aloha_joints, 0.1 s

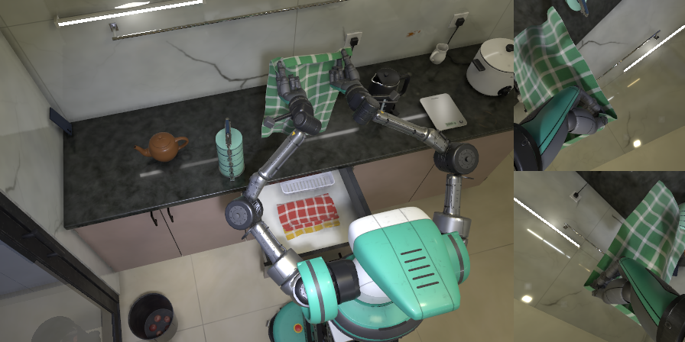R joints 128 22 -85 81 49 -72 -116, 595 -55 1632, 87 0 50, 50 0 -87, 0, tips 15 41 125, 26 47 125, 6 51 126, -10 43 56, -22 42 51. L joints 105 30 -54 89 35 -80 -136, 595 146 1633, 86 -1 50, -50 0 86, 0, tips 18 -41 125, 21 -53 126, 6 -47 125, -10 -43 56, -22 -42 51. Torso joints 390. Base. Camera -266 434 2518, 50 -12 -85, -25 -97 -1
[1.834, 0.523, -0.935, 1.557, 0.616, -1.391, -2.369, 0.00, 0.018, -0.041, 0.125, 0.021, -0.053, 0.126, 0.006, -0.047, 0.125, -0.010, -0.043, 0.056, -0.022, -0.042, 0.051, 2.229, 0.380, -1.479, 1.411, 0.852, -1.259, -2.029, 0.00, 0.015, 0.041, 0.125, 0.026, 0.047, 0.125, 0.006, 0.051, 0.126, -0.010, 0.043, 0.056, -0.022, 0.042, 0.051, 0.390, 0.000, 0.000, 0.000]

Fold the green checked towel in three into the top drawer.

[1.831, 0.533, -0.931, 1.562, 0.619, -1.388, -2.371, 0.00, 0.019, -0.071, 0.110, 0.019, -0.037, 0.120, 0.004, -0.033, 0.117, -0.010, -0.043, 0.056, -0.022, -0.042, 0.051, 2.231, 0.369, -1.480, 1.403, 0.851, -1.261, -2.028, 0.00, 0.018, 0.072, 0.110, 0.019, 0.035, 0.119, 0.005, 0.037, 0.117, -0.010, 0.043, 0.056, -0.021, 0.041, 0.051, 0.390, -0.001, -0.018, 0.000]
